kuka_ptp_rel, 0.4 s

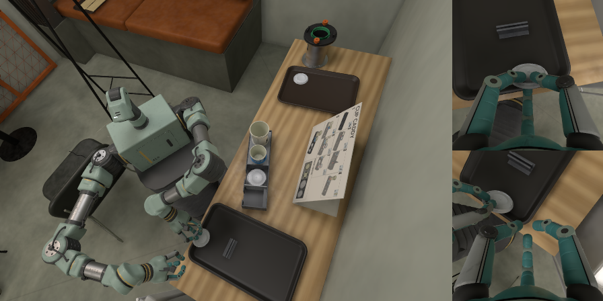R joints 99 47 -94 93 -88 79 -102, 546 -167 108, 8 51 -86, 55 -74 -39, 20, tips 0 -18 146, 16 9 146, -15 9 146. L joints 111 -9 -112 106 -140 107 42, 477 -62 64, 60 22 -77, 66 -68 32, 8, tips 0 13 145, 10 -5 144, -10 -6 144. Torso joints 235. Base. Camera 748 106 1130, -45 13 -89, 53 83 -15

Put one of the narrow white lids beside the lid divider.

R: GRIP(19.6)
L: GRIP(13.8)
L: SET_thumb({thumb_x 0.0, thumb_y -2.5, thumb_z 1.5})
L: SET_index({index_x 4.9, index_y -2.4, index_z 2.7})
L: SET_middle({middle_x -4.4, middle_y -2.5, middle_z 2.6})
